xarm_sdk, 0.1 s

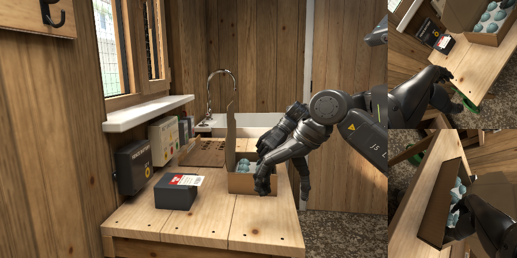R 504 -39 861, 48 -32 -82, 43 90 -9, 25, tips 16 18 125, 15 73 125, 7 44 65, -10 42 58, -22 41 52. L 458 365 925, -4 9 -100, -91 40 8, 72, tips 15 -3 124, 21 -89 126, 4 -90 125, -12 -91 122, -28 -95 107. Base. Camera 512 968 1209, 24 -95 -21, -97 -24 -5
right.set_servo_cartesian([504.4, -39.1, 860.6, -173.4, 34.6, 158.2])
right.set_gripper_position(225)
right.move_thumb(15.5, 18.1, 124.5)
right.move_index(14.7, 73.0, 125.3)
right.move_middle(6.5, 44.1, 64.9)
right.move_ring(-10.4, 41.8, 57.7)
right.move_little(-21.7, 40.9, 52.5)
left.set_servo_cartesian([458.4, 364.9, 924.8, 175.6, 3.7, -114.0])
left.set_gripper_position(636)
left.move_thumb(15.2, -3.1, 124.4)
left.move_index(21.0, -89.3, 125.6)
left.move_middle(4.0, -90.4, 125.3)
left.move_ring(-12.5, -90.7, 121.6)
left.move_little(-28.0, -95.2, 106.7)
base.move(0.0, 0.0, 0.0)

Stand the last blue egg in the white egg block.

right.set_servo_cartesian([509.7, -34.5, 915.0, -175.8, 32.0, 152.6])
right.set_gripper_position(266)
right.move_thumb(15.5, 15.1, 124.5)
right.move_index(14.7, 77.4, 125.3)
right.move_middle(6.5, 43.6, 66.9)
right.move_ring(-10.5, 41.5, 59.5)
right.move_little(-21.1, 40.1, 53.1)
left.set_servo_cartesian([476.4, 321.6, 930.3, 175.1, 4.9, -128.6])
left.set_gripper_position(450)
left.move_thumb(15.2, -15.1, 124.4)
left.move_index(21.0, -78.4, 125.6)
left.move_middle(4.0, -78.4, 125.3)
left.move_ring(-12.5, -78.7, 121.6)
left.move_little(-27.5, -85.2, 109.2)
base.move(0.0, 0.1, 0.0)
